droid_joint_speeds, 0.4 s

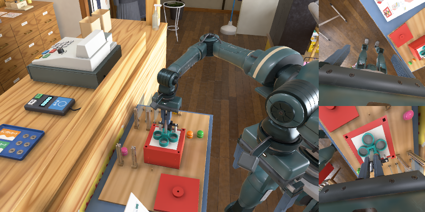R joints 55 85 -62 115 -96 85 166, 362 -406 210, 0 0 -100, 69 -72 0, 11. L joints 112 30 -82 99 -68 105 -106, 406 94 448, 0 0 -100, 0 -100 0, 110. Torso joints 492. Base. Camera 717 275 876, -34 -72 -61, -91 42 1

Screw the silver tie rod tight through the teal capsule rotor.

[-0.01, 0.01, 0.00, 0.01, 0.01, -0.03, 0.01, 0.80, 0.00, 0.00, 0.00, 0.00, 0.00, 0.00, 0.00, 0.00, 0.000, 0.000, 0.000, 0.000]
